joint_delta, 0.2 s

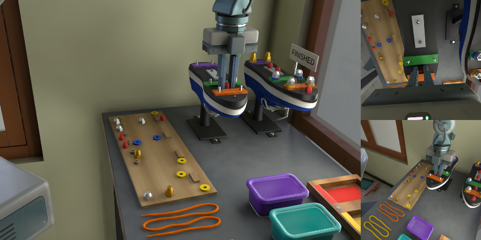R joints 23 40 5 84 -4 56 -65, 609 -202 945, 1 -1 -100, 74 -67 1, 13. Torso joints 511. Base. Camera -107 -527 1229, 76 47 -44, 54 -84 3

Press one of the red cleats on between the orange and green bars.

R499512499500499493500487 T499 B500500500
